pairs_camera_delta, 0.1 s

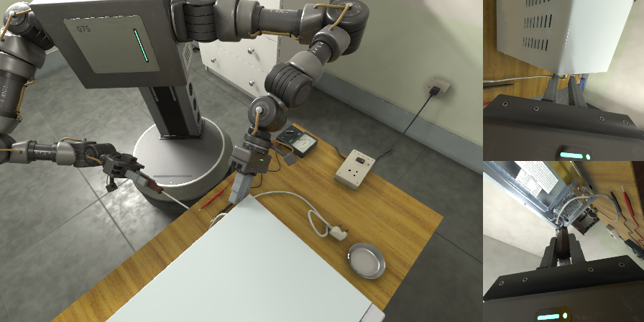R -280 62 755, 85 40 -34, 33 10 94, 22. L -10 88 611, -34 93 12, -51 -7 -86, 20. Camera 801, -6 -58 -81

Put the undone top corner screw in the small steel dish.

R: position x=+0 y=+0 z=+0 grip=-9 | L: position x=+2 y=+1 z=+1 grip=-3
